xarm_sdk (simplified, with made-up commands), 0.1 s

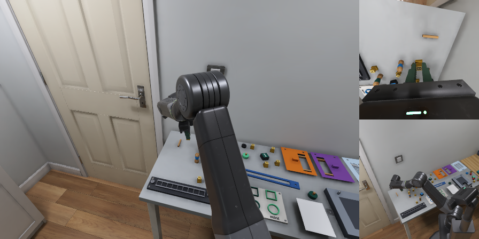R 427 533 918, 21 -7 -97, 74 66 12, 14. Base. Camera -106 66 1506, 58 58 -57, 71 -71 0
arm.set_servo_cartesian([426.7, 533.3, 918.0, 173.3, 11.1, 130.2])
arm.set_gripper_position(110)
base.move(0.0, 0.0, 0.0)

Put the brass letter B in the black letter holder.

arm.set_servo_cartesian([361.8, 519.0, 917.4, 175.4, 11.1, 127.7])
arm.set_gripper_position(0)
